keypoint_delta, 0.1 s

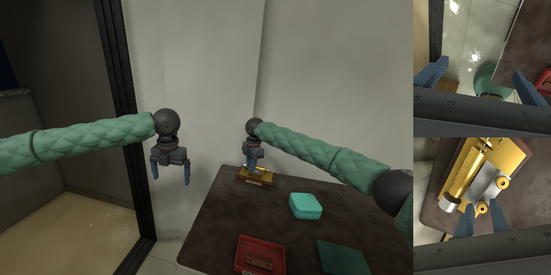R 217 497 782, 0 100 0, 40 0 -92, 27. L -125 394 547, 0 100 0, 96 0 -28, 110. Camera 1328, 0 40 92, 100 0 0

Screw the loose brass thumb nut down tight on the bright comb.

R499501501483500485519500513 L500500500
